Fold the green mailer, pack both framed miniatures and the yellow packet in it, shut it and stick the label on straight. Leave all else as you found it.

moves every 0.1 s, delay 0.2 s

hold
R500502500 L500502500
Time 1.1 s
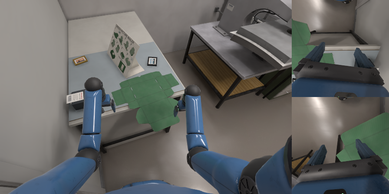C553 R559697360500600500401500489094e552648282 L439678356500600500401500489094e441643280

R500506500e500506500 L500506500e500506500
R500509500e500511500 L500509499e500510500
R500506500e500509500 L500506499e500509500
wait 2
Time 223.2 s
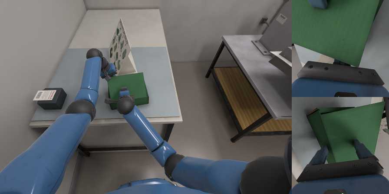C553 R469666376486566574488425565085e528648275 L452664405528594517406531486000e439611316

R500508504492500498500 L500506501498500500500
R500510504492501498500 L500505502
R500509504492501498500 L500503504
R500508503493500498500 L499502506
R500509503493500498500 L499500507
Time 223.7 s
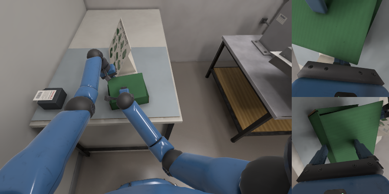C553 R468667377487574567487432572085e526646279 L452666405528595514406530485000e439608317

L500500505
hold
hold
hold
R500504501497498499500 L494491503502500500500
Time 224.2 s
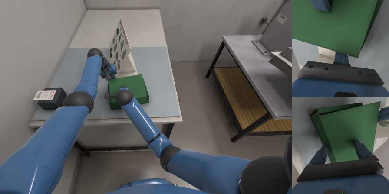C553 R468669378488578561485437577085e524644282 L451666407528595514406530485000e439603320

R500505502495496499500 L487482506504499500500
R500507502495497499500 L480481503505499501500
R499508502495499499500 L475486496505499501500
R499510501496500499500 L469488491506498501500
R499511501497500499500 L466487490507498502500
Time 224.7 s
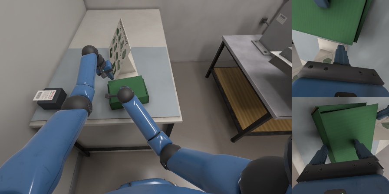C553 R468671378487581557482442579085e524643283 L445660408527594520406530486000e436607318

R499511501 L468489491506499502500
R500510500 L475491493505499501500
R500511500 L486496497
R500512500499500499500 L495500501
hold
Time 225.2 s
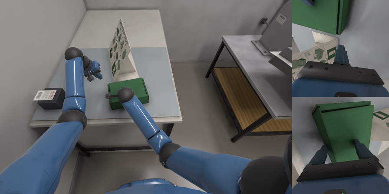C553 R468674379487582556482443580086e523643285 L429653404524592531405530486000e430618310

R500509500497498498500
R501499497500488494500
R503487494504478490500
R510479493506473489500
R516476493507472489500
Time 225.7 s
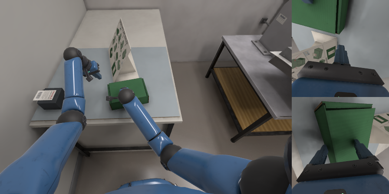C553 R469673377485581556470442576085e524644283 L429654404524592531405530486000e429618309

R520479493508472489500
R522481495509473489500
R524486500508473489500
R525491504508473489500
R525494508508473489500
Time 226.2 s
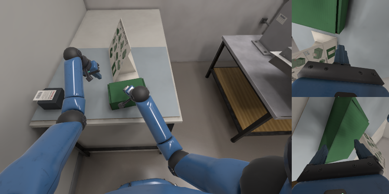C553 R478661374472577557427444539085e532647279 L429653404524592531405530486000e429618309

R526496509508473489500
R527497509509473489500
R528497508509473489500
R527497508508473489500
R524498507507476490500
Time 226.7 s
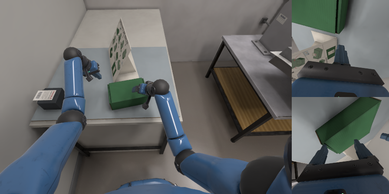C553 R493659378459576551409459488085e539648279 L429654404524592531405530486000e429618309

R514499505504486494500
R504499502502495498500
hold
hold
hold
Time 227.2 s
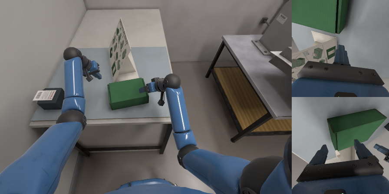C553 R501658380454577545413472460085e543647283 L429654403524592531405530486000e429618309

hold
L514502499500500501500
L529505498500499502500
L539506498499499503500
L542506497499499503500
